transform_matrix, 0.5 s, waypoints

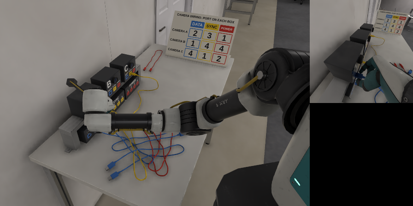R 438 -606 135, 42 -27 -86, -58 -82 -3, 9, tips 13 30 124, 15 63 126, 7 44 64, -10 43 57, -22 42 52. Base. Camera 335 115 722, -15 -77 -62, -98 19 1
matrix: 0.698 -0.577 0.424 0.438 -0.509 -0.816 -0.273 -0.606 0.504 -0.025 -0.863 0.135; gripper: 0.009; thumb: 0.013 0.030 0.124; index: 0.015 0.063 0.126; middle: 0.007 0.044 0.064; ring: -0.010 0.043 0.057; little: -0.022 0.042 0.052
base: 0.000 0.000 0.000

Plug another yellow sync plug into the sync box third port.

matrix: 0.701 -0.572 0.426 0.433 -0.500 -0.820 -0.278 -0.603 0.508 -0.018 -0.861 0.145; gripper: 0.011; thumb: 0.014 0.028 0.124; index: 0.014 0.065 0.126; middle: 0.007 0.044 0.071; ring: -0.010 0.041 0.064; little: -0.022 0.041 0.058
base: 0.000 0.000 -0.001
